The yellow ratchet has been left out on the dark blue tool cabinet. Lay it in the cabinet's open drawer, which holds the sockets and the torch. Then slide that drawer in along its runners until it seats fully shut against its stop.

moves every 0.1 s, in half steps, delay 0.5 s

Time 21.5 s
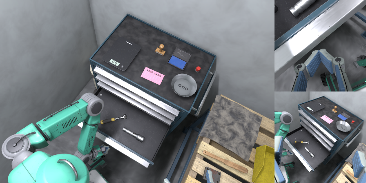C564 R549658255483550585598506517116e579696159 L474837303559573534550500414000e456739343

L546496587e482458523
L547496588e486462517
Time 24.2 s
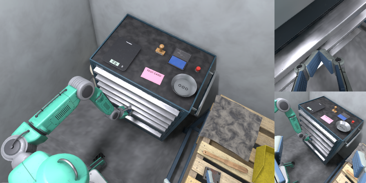C564 R549658255483550585598506517116e579696159 L511837367559573534550500414000e446719356

L467460444500500500540
L475476461500500500540
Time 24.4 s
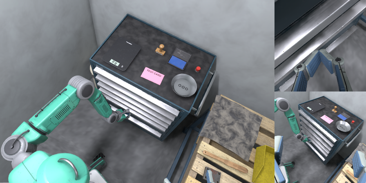C564 R549658255483550585598506517116e579696159 L507836361559573534550500413000e445719356

L486482477500500500540
L492492491500500500527
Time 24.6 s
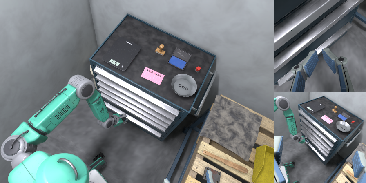C564 R549658255483550585598506517116e579696159 L502833352559573534550500414024e446715355

hold
hold
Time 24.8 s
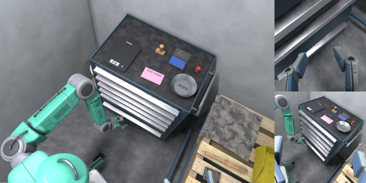C564 R549659255483550585598505517116e579696159 L498829345559573534550500413056e447711355

hold
L497498500
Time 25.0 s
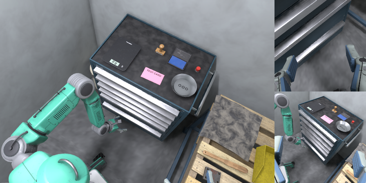C564 R549658255483550585598506517116e579696160 L496826341559573534550500414101e447710354

hold
hold
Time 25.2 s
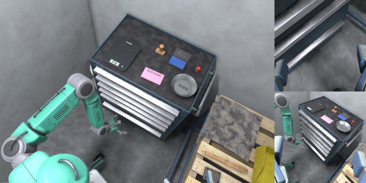C564 R549658255483550585598506517116e579696160 L495826341559573534550500413116e447709354

hold
hold
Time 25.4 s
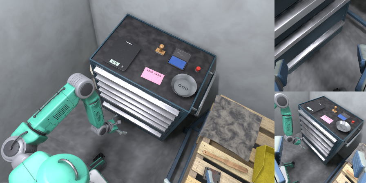C564 R549658255483550585598506517116e579696160 L495826341559573534550500413116e447709354

hold
hold
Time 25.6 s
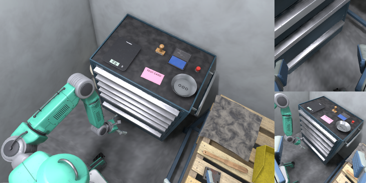C564 R549658255483550585598506517116e579696160 L495826341559573534550500414116e447709354

hold
hold
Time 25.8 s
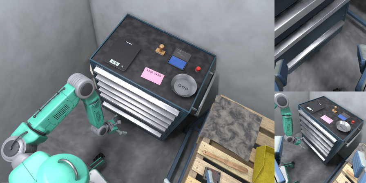C564 R549658255483550585598506517116e579696160 L495826341559573534550500414116e447709354

hold
hold
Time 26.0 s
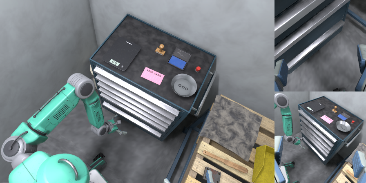C564 R549658255483550585598506517116e579696160 L495826341559573534550500414116e447709354

done
